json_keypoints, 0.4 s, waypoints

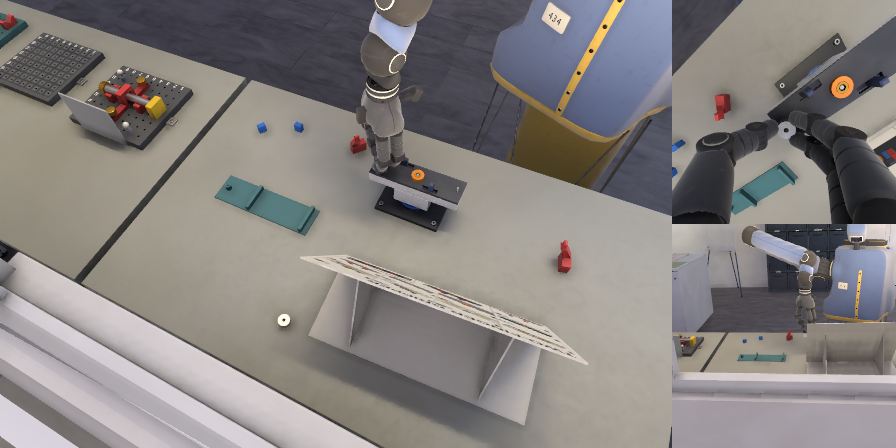R 643 -91 970, 1 0 -100, 31 95 0, 12, tips 0 -18 176, 15 15 177, -15 18 177. Base. Camera 1088 376 1746, -29 -44 -85, -77 63 -6
{"arm": {"points": [641.9, -91.2, 1090.2, 637.7, -106.9, 970.2, 647.7, -76.0, 970.2], "thumb": [0.0, -18.4, 175.6], "index": [15.2, 15.4, 177.2], "middle": [-15.2, 17.8, 177.2]}, "base": [0.0, 0.0, 0.000]}

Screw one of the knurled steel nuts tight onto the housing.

{"arm": {"points": [640.7, -91.0, 1088.2, 632.4, -96.1, 968.2, 650.0, -86.5, 968.3], "thumb": [0.0, -11.0, 172.7], "index": [15.2, 9.8, 175.5], "middle": [-15.2, 11.1, 175.3]}}
